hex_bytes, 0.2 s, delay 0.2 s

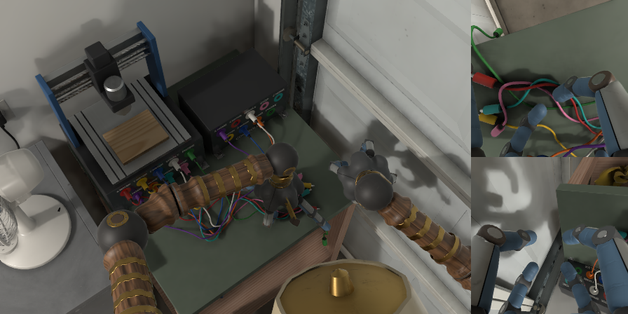R 290 1330 728, 9 77 63, -98 -6 21, 62, tips 0 -41 179, 41 0 179, 0 41 179, -40 0 179. L 74 1471 679, 0 100 0, -43 0 -90, 21, tips 0 20 163, 146 0 157, 0 -20 163, -143 0 160. Base. Camera 2301, -3 87 50, 100 3 0

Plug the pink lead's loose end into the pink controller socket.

800800800800800800AE980080080080080080080080080080080080080080782F800800800EC38007F88137FD8007F980D7FA80180280080C800800800
